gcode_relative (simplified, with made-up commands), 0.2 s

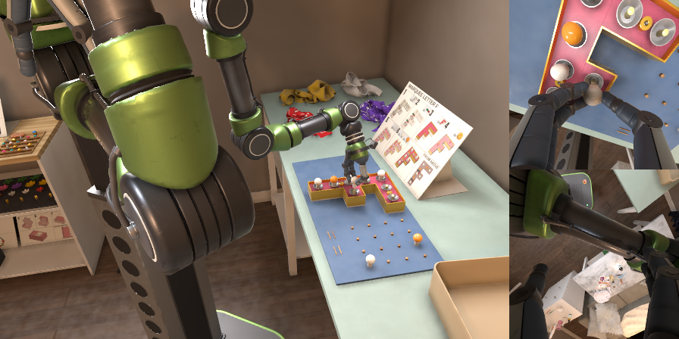R 234 -343 1600, 0 0 -100, 100 0 0, 126, tips 0 -75 146, 12 74 147, -12 74 147. L 355 496 906, -2 2 -100, 79 -62 -2, 14, tips 0 16 144, 12 -16 146, -12 -15 147. Base. Camera 624 -626 1736, -42 71 -56, 89 45 -9

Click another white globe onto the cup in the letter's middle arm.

T2 G91 G1 X-0.4 Y0.6 Z-12.3 A0.0 B0.0 C0.0 S0.0
